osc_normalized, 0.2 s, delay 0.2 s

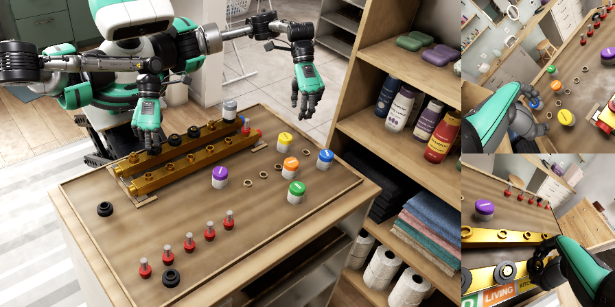R 402 -83 942, 0 1 -100, 80 -60 -1, 32, tips 14 24 124, 24 71 125, 5 72 125, -10 42 56, -22 42 51. L 575 307 1023, 0 -1 -100, -94 33 0, 47, tips 15 -16 124, 24 -78 125, 6 -78 125, -10 -40 66, -21 -39 59. Base. Camera 1216 -487 1707, -57 49 -66, 60 80 6

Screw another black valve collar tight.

[-0.003, -0.003, 0.003, -0.003, -0.001, -0.481, 0.64, 0.000, 0.000, 0.000, 0.000, 0.000, 0.000, 0.000, 0.000, 0.000, 0.000, 0.000, 0.000, 0.000, 0.000, 0.000, 0.000, 0.000, 0.000, 0.000, 0.000, 0.000, 0.01, 0.000, 0.000, 0.000, 0.000, 0.000, 0.000, 0.000, 0.000, 0.000, 0.000, 0.000, 0.000, 0.000, 0.000, 0.000, 0.000, 0.000, 0.000]
